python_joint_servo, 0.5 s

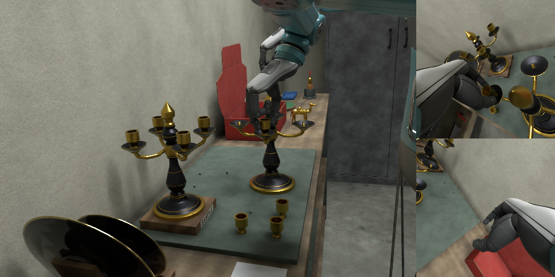R joints 126 75 -114 121 80 -57 31, 471 -302 263, 0 0 -100, 95 32 0, 28, tips 15 17 124, 15 76 125, 6 44 74. L joints 110 10 -107 110 77 -103 146, 435 63 200, 0 0 -100, -67 -75 0, 12, tips 15 -27 125, 15 -66 126, 7 -43 74. Torso joints 316. Camera 288 810 408, 34 -89 -30, -94 -33 -8
right.servo_j([2.191, 1.311, -1.982, 2.113, 1.404, -0.998, 0.539])
right.gripper.move(0.028)
right.move_thumb(0.015, 0.017, 0.124)
right.move_index(0.015, 0.076, 0.125)
right.move_middle(0.006, 0.044, 0.074)
left.servo_j([1.921, 0.168, -1.861, 1.917, 1.346, -1.797, 2.551])
left.gripper.move(0.012)
left.move_thumb(0.015, -0.027, 0.125)
left.move_index(0.015, -0.066, 0.126)
left.move_middle(0.007, -0.043, 0.074)
torso.move(0.316)

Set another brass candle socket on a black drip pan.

right.servo_j([2.189, 1.311, -1.983, 2.113, 1.402, -0.997, 0.540])
right.move_index(0.015, 0.077, 0.125)
right.move_middle(0.006, 0.044, 0.073)
left.servo_j([1.993, 0.485, -1.959, 2.216, 0.969, -1.253, 1.732])
left.gripper.move(0.000)
left.move_thumb(0.016, -0.041, 0.121)
left.move_index(0.017, -0.051, 0.121)
left.move_middle(0.007, -0.043, 0.068)
